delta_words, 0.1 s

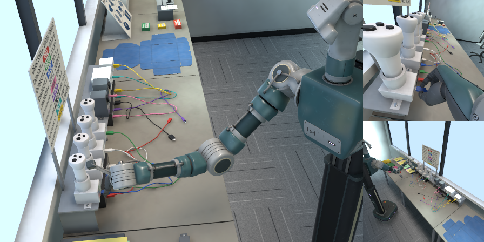R -310 1027 1087, -47 88 6, 12 0 99, 1, tips 12 35 124, 16 58 125, 6 45 63, -10 43 56, -22 42 51. Base. Camera 1168, -3 57 82, 100 5 0

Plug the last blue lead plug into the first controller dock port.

R left 5 up 1 tipaway 0 close 1t509527489i506472486m500500500r499500500l501500500 B500500500
